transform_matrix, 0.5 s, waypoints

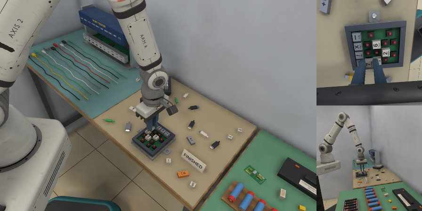R 265 -364 872, 0 1 -100, -79 61 0, 16. Base. Camera -259 -408 1479, 72 3 -69, 9 -100 4
matrix: -0.607 -0.795 0.000 0.265 -0.795 0.607 0.006 -0.364 -0.005 0.004 -1.000 0.872; gripper: 0.016
base: 0.000 0.000 0.000

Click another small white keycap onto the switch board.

matrix: -0.600 -0.800 0.001 0.265 -0.800 0.600 0.005 -0.365 -0.004 0.002 -1.000 0.868; gripper: 0.031
